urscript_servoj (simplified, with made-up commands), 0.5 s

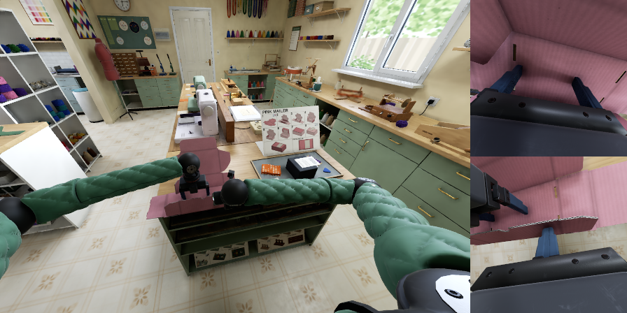R joints 53 44 -75 137 31 -90 84, 588 -78 53, 55 12 -83, 3 -99 -12, 0. L joints 71 34 -86 112 72 -89 75, 666 39 15, 0 0 -100, -3 -100 0, 100. Torso joints 686. Base. Head -14 36. Camera 145 -21 620, 78 -20 -59, -24 -97 0
right: servoj([0.9285, 0.7719, -1.3102, 2.3895, 0.5335, -1.5735, 1.4638])
right: rq_move(255)
left: servoj([1.2348, 0.6001, -1.5019, 1.9533, 1.2601, -1.5585, 1.3124])
left: rq_move(24)
set_torso([0.686])
set_base([0.000, 0.000, 0.0000])
set_head([-0.2449, 0.6297])

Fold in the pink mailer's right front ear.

right: servoj([0.8221, 1.0125, -1.2338, 2.4378, 0.7827, -1.0632, 1.3436])
left: servoj([1.2228, 0.5995, -1.5112, 1.9441, 1.2489, -1.5447, 1.3007])
set_torso([0.685])
set_base([0.000, 0.000, 0.0016])
set_head([-0.2458, 0.6269])
